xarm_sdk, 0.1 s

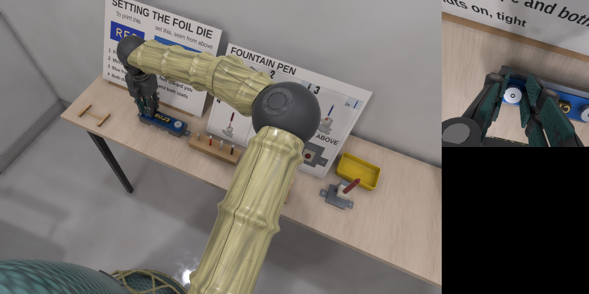R 675 258 50, 0 0 -100, 4 -100 0, 25. Base. Camera 244 -206 801, 47 20 -86, 46 -88 5
arm.set_servo_cartesian([674.5, 257.7, 50.4, -179.9, 0.2, 2.4])
arm.set_gripper_position(189)
base.move(0.0, 0.0, 0.0)

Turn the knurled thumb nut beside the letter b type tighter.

arm.set_servo_cartesian([675.5, 257.5, 51.2, -179.9, 0.3, 1.6])
arm.set_gripper_position(0)
base.move(0.2, 0.0, 0.0)
